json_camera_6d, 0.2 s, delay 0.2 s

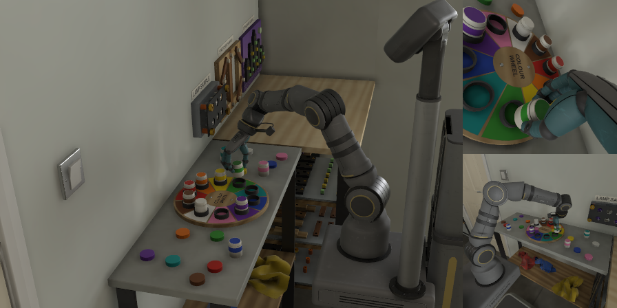R 19 41 1924, 12 87 47, -91 28 -29, 29, tips 12 17 104, 18 58 105, 3 60 105. Base. Camera 952, -4 -90 -44
{"arm": {"position": [0.019, 0.041, 1.924], "rotation": [0.389, 0.398, -0.831, -0.914, 0.283, -0.292], "gripper": 0.029, "thumb": [0.012, 0.017, 0.104], "index": [0.018, 0.058, 0.105], "middle": [0.003, 0.060, 0.105]}, "base": [0.000, 0.000, 0.000]}

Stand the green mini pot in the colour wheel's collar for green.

{"arm": {"position": [0.023, 0.052, 1.918], "rotation": [0.419, 0.385, -0.822, -0.899, 0.303, -0.316], "gripper": 0.014, "thumb": [0.015, 0.045, 0.095], "index": [0.017, 0.041, 0.100], "middle": [0.004, 0.049, 0.102]}, "base": [0.000, 0.000, 0.000]}
